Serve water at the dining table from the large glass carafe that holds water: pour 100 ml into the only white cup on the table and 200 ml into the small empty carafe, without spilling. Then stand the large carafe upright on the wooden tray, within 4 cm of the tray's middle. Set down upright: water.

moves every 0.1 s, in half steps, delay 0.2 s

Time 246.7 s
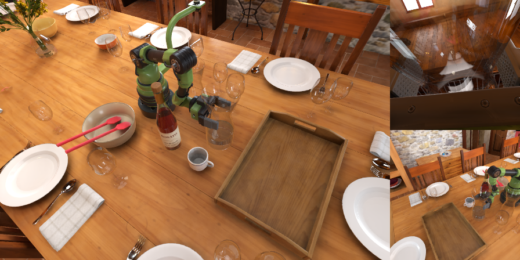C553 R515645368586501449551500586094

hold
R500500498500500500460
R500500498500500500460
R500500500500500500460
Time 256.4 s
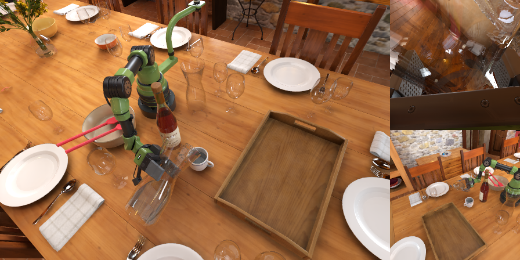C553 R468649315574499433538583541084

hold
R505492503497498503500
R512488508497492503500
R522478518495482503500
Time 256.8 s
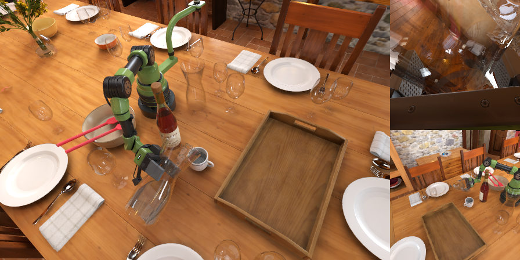C553 R468649315574499433538583541084

R535468527495472505500
R545458537493464506500
R551452544491458506500
R554450550489456506500
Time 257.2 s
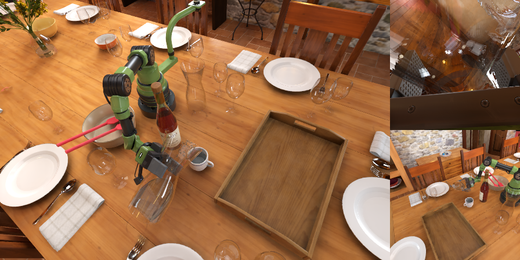C553 R471646317579499439534583544084

R554448552489454506500
R554448552489454505500
R553448554489454505500
R553450554488454503500
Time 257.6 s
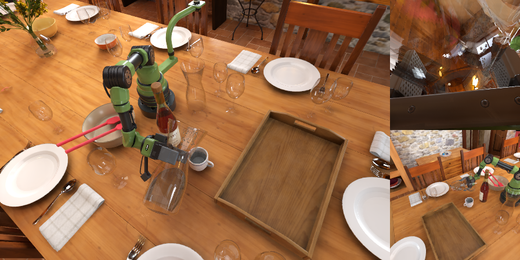C553 R480639325592500460521585548084

R551450556488456503500
R552450558488456503500
R550450559488456503500
R548452561488454501500
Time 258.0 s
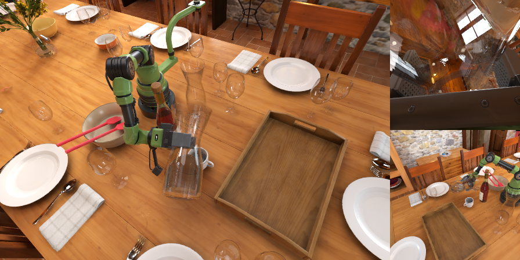C553 R489631334599500486507587548084

R549454565487454499500
R547456567487454499500
R548458571487456499500
R547462576487456497500
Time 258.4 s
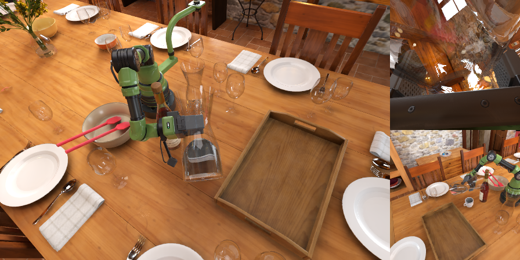C553 R497623344599501512493589545084

R548466582489456496500
R548470588489456496500
R547476596491456496500
R545484605491456496500
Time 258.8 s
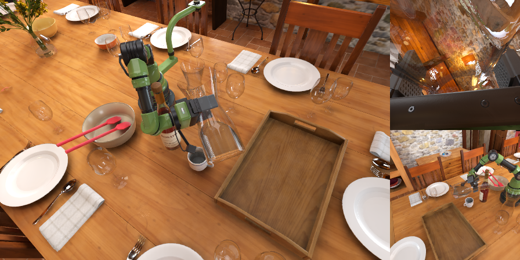C553 R505617357593502537483591538084

R543492613493458495500
R536500619495462495500
R528506621495466495500
R518510611497474495500
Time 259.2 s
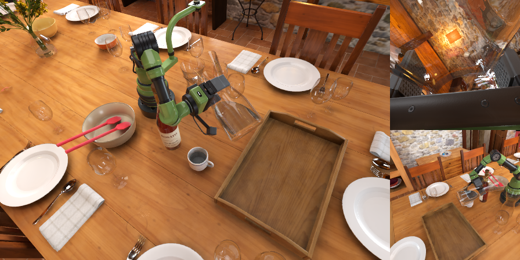C553 R513614373580502560475592530084

R511512598495480497500
R506510576497486497500
R504508558497490497500
R502504538497494497500
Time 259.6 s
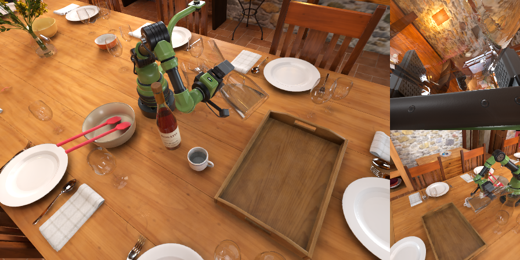C553 R517616392569502573472593524084

R501504524497496497500
hold
hold
R500498500497500495500
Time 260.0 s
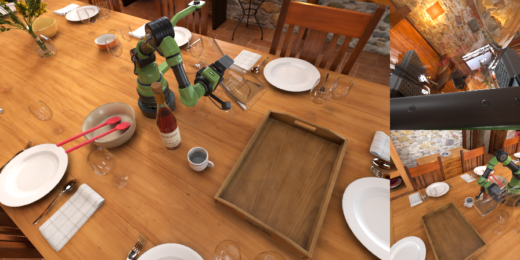C553 R517618400565502576470593523084

R500496500496500493500
R500496500498500492500
hold
hold
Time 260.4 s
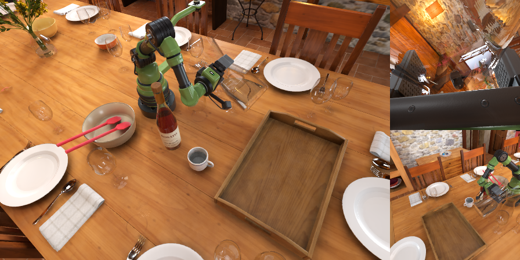C553 R517618401564501576471593523084

hold
R500490500491500488500
R498484502484500481500
R495478503478500474500
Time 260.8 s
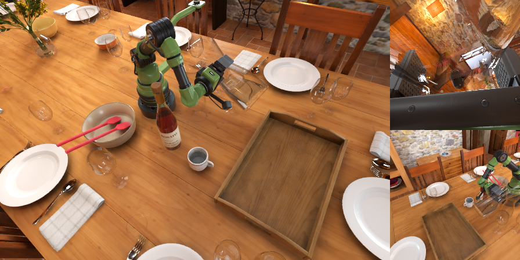C553 R517618401564500576472593523084

R493476506478500474500
R491472506480500474500
R493472506480500476500
R493476506484500481500
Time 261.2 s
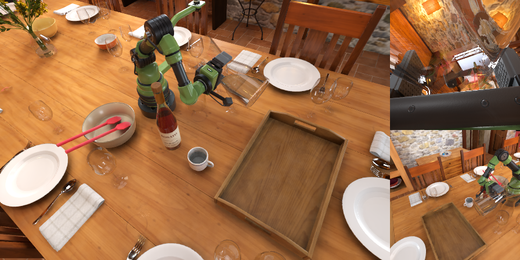C553 R517615401565500576482597515084

R497484503489500486500
R498490502
R498492500494500493500
R498494500494500493500
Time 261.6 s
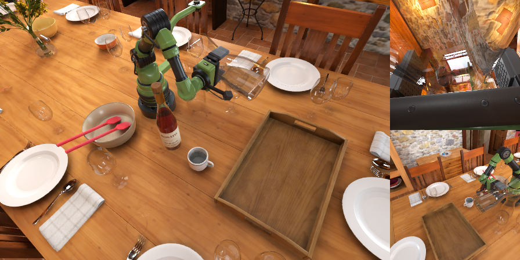C553 R515612402565500576492599507084

R498494500494500493500
R498494502494500493500
hold
R500494502494500493500
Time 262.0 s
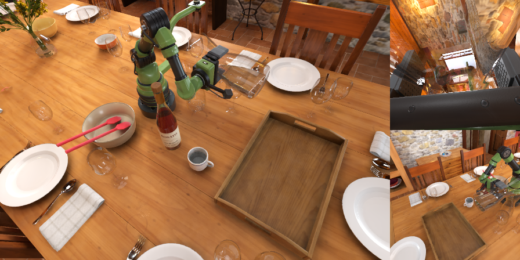C553 R515611403565500576494600505084

R500494500
R498494500
R498494500495500495500
R498492500494500493500
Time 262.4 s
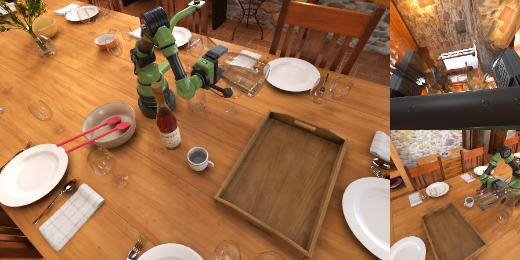C553 R515611403565500576496600504084

hold
R498492502494500493500
R498494502494500493500
R498494502
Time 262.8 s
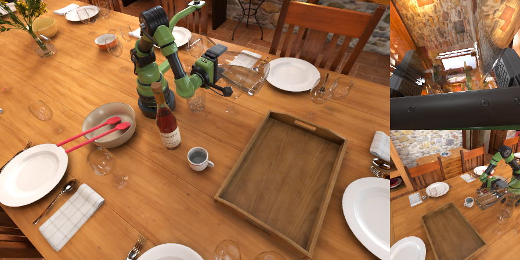C553 R515610403564500576497600502084

R498494500494500493500
R498494500
R498492500494500493500
hold
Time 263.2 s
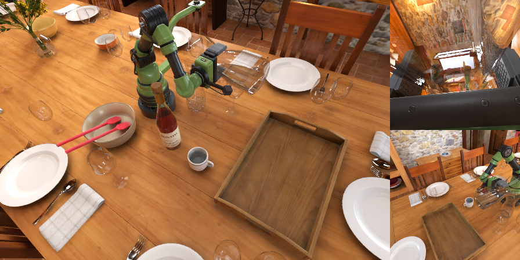C553 R515609403564500576499600501084

R498492502494500493500
R498494502494500493500
R498494502494500493500
R498494500494500493500
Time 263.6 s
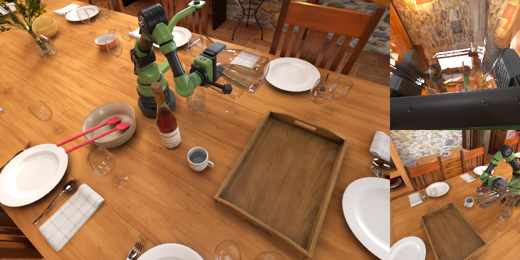C553 R514609403564500576501600499084

R498496500497500497500
R503508495508500507500
R510522492516500519500
R514532489522500526500
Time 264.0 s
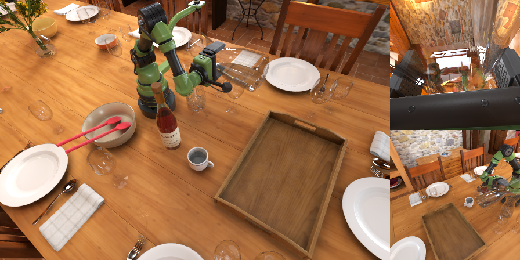C553 R514608404565500576503600497084

R514532489522500524500
R510524492516500519500
R507516494511500512500
R503508497506500507500
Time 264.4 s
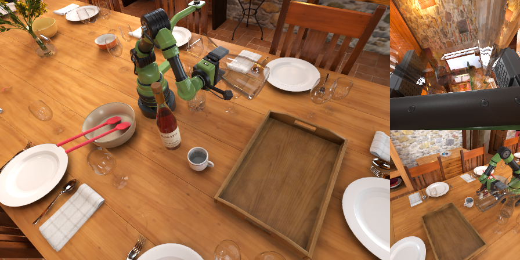C553 R516613402564500577490599509084

hold
hold
hold
hold
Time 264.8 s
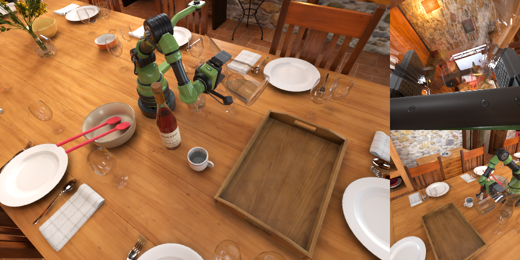C553 R517615402564500576483597515084

hold
hold
hold
hold
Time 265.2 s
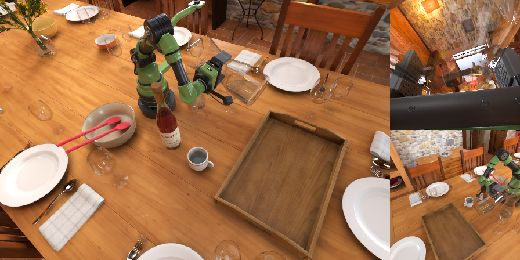C553 R517615402564500576482597515084

hold
hold
hold
hold
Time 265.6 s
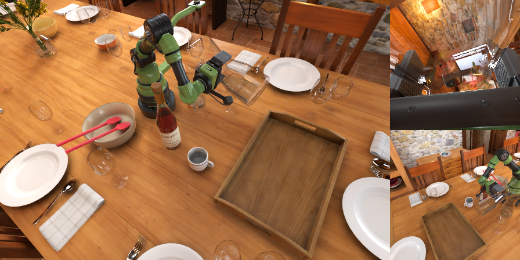C553 R517615402564500577482597515084

hold
hold
hold
hold
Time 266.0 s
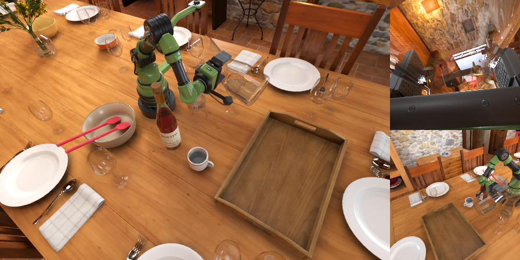C553 R517615402564500577482597515084

hold
hold
hold
hold
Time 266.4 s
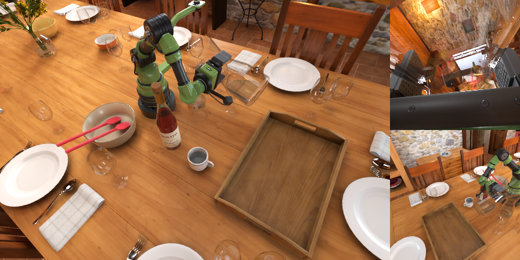C553 R517615402564500577482597515084

hold
hold
hold
hold
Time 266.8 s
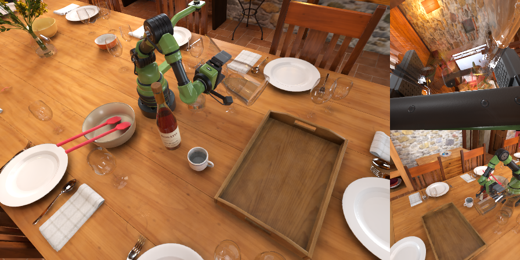C553 R517615402564500577482597515084

hold
hold
hold
hold
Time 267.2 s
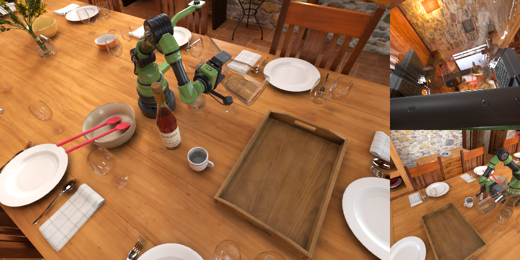C553 R517615402564500577482597515084

hold
hold
hold
hold
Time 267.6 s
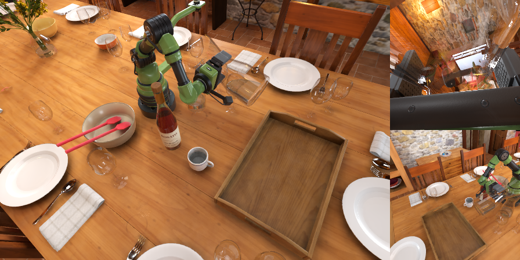C553 R517615402564500577482597515084

hold
hold
hold
hold
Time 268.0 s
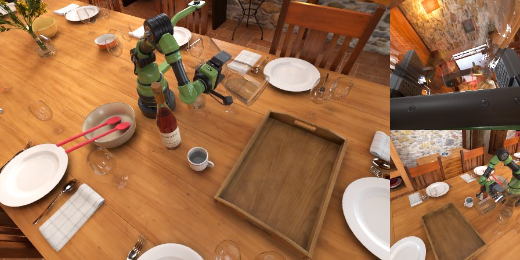C553 R517615402564500577482597515084

hold
hold
hold
hold
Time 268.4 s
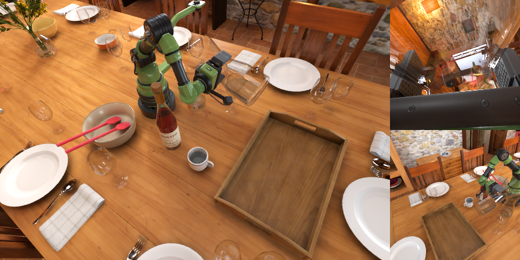C553 R517615402564500577482597515084

hold
hold
hold
hold
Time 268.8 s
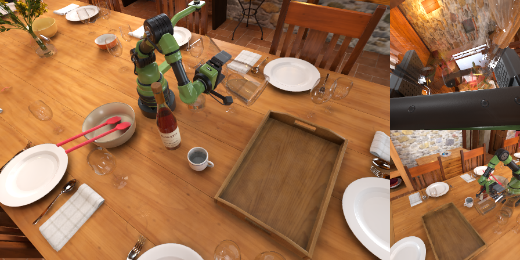C553 R517615402564500577482597515084

hold
hold
hold
hold
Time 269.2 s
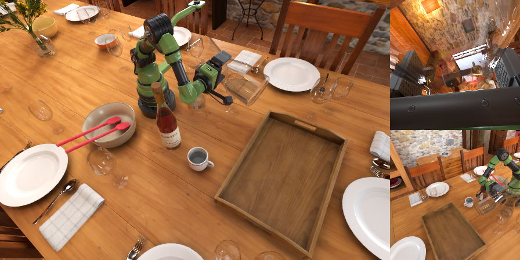C553 R517615402564500577482597515084

hold
hold
hold
hold
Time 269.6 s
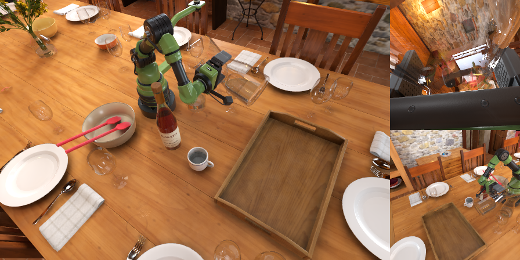C553 R517615402564500577482597515084

hold
hold
hold
hold
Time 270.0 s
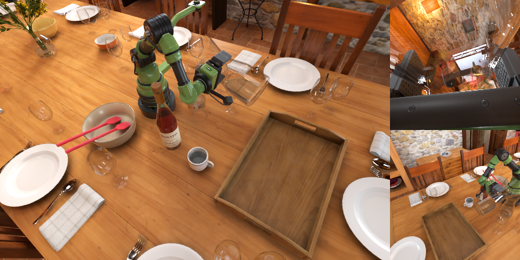C553 R517615402564500577482597515084

hold
hold
hold
hold
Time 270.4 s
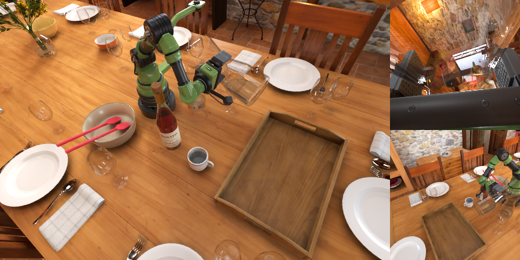C553 R517615402564500577482597515084

hold
hold
hold
hold
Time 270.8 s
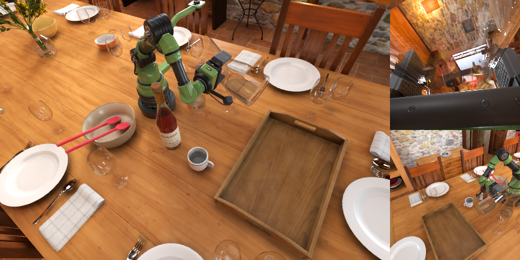C553 R517615402564500577482597515084

hold
hold
hold
hold
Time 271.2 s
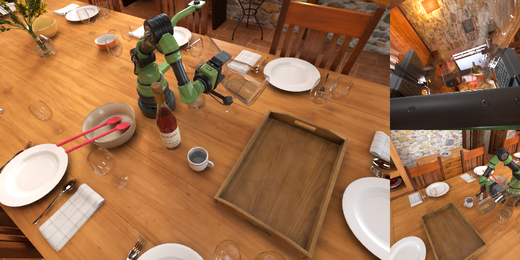C553 R517615402564500577482597515084

hold
hold
hold
hold
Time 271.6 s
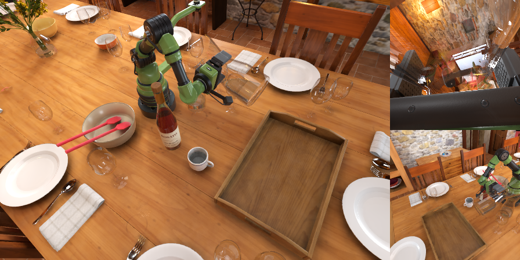C553 R517615402564500577482597515084

hold
hold
hold
hold
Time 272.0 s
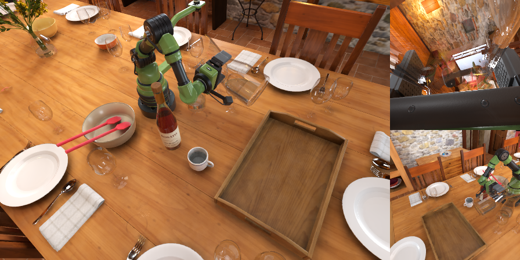C553 R517615402564500577482597515084

hold
hold
hold
hold
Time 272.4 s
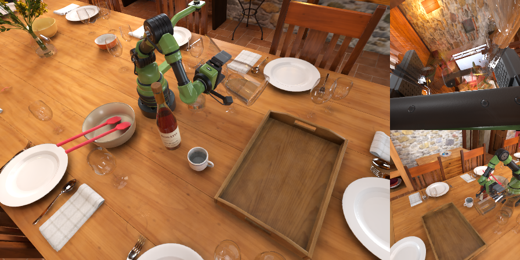C553 R517615402564500577482597515084

hold
hold
hold
hold
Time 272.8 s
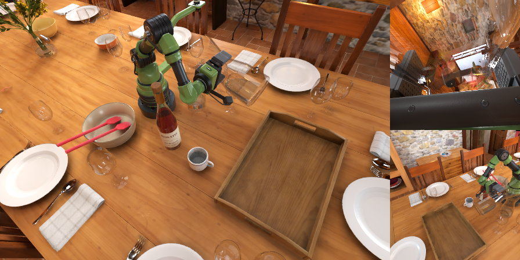C553 R517615402564500577482597515084

hold
hold
hold
hold
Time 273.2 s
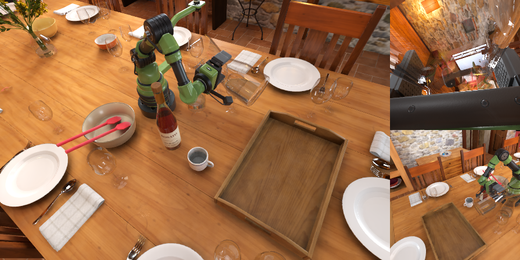C553 R517615402564500577482597515084

R503498495500504498500
R510500488502506502500
R519502475505514505500
R529502465510520510500
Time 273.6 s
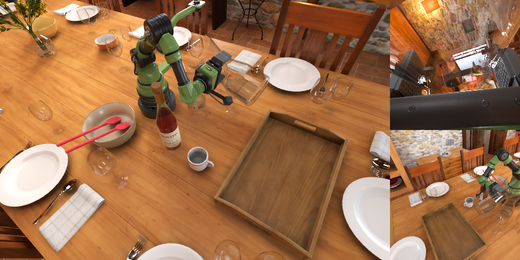C553 R517615401565500576482597515084

R539504455515528513500
R546504447519532514500
R548506440522536516500
R548506438522536516500
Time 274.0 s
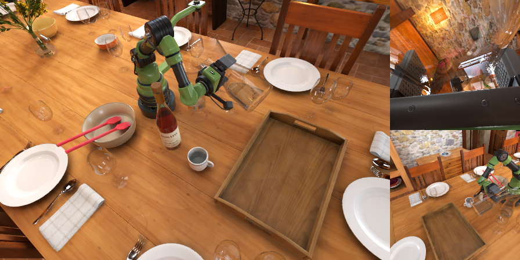C553 R521616397572500570478595523084

R548506438523536513500
R548506438523536513500
R548506438525536511500
R548506436525536511500
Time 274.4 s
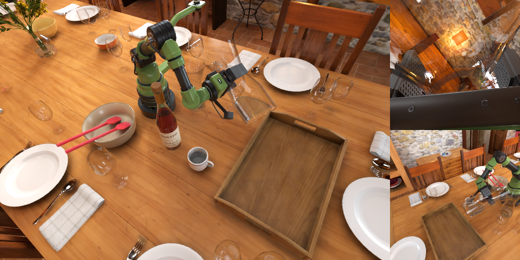C553 R529617387584499554475588540084

R548506436526536509500
R546506437526536509500
R546506437528536506500
R546506437528536506500
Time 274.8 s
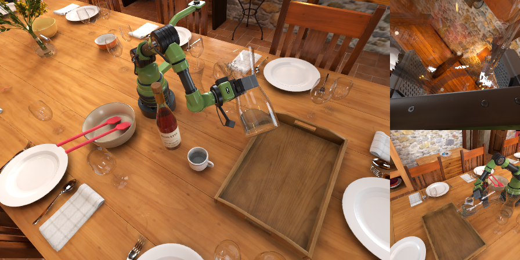C553 R537619377593499535479579558084

R544508437529536504500
R544508437529536504500
R542508438529534502500
R542508440529534500500
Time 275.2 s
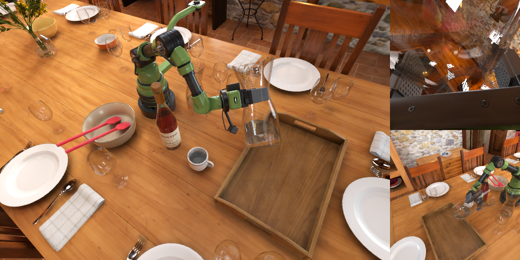C553 R544620366599498516490566574084

R540508438530534498500
R540510440530534498500
R538512441530534496500
R538512439529534494500
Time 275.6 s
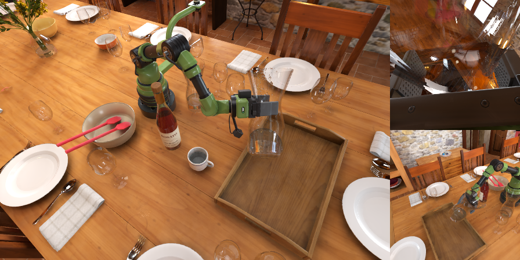C553 R551622356600498496505552586084

R536512439531534491500
R536514439531534491500
R535516443530534489500
R533520444530534489500
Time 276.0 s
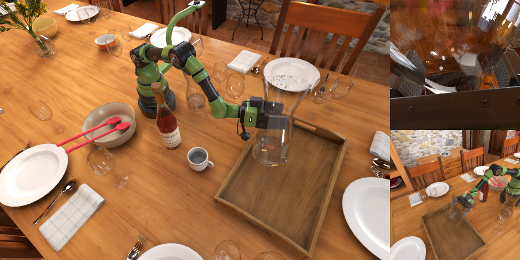C553 R558624346597497476523535591084

R531528444532532487500
R527536447532530485500
R521548456526526486500
R516556468520520488500
